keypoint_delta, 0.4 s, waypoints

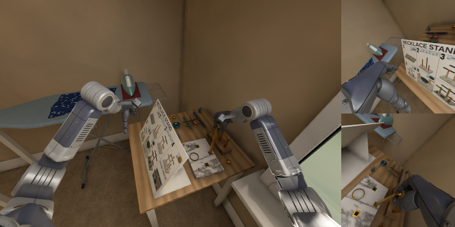R 237 474 450, 0 100 0, -28 0 96, 0, tips 18 39 124, 18 60 125, 6 45 63, -10 43 56, -22 42 50. L -188 411 440, 0 100 0, -7 0 -100, 96, tips 15 12 123, 21 -106 124, 4 -106 125, -13 -107 122, -28 -104 102. Base. Head 4 39. Camera 1435, 0 64 77, 100 0 0

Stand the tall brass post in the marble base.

R501509495t502523490i501477490m500500500r500500500l501499501 B500500500
